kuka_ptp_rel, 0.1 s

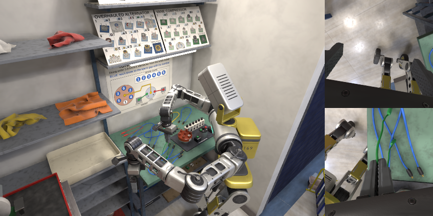R joints 100 34 -92 113 -74 87 25, 358 -77 205, -9 7 -99, 81 -58 -12, 2. L joints 106 48 -92 83 -80 101 -144, 495 278 270, 0 0 -100, 0 -100 0, 110. Torso joints 408. Base. Camera 342 911 1043, 4 -86 -52, -100 -5 -1

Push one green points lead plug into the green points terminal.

R: PTP_REL {A1 0.28, A2 0.20, A3 0.26, A4 -0.11, A5 0.14, A6 0.33, A7 -0.28}
R: GRIP(0.0)
L: PTP_REL {A1 0.02, A2 -0.02, A3 0.00, A4 0.03, A5 0.00, A6 0.02, A7 0.05}
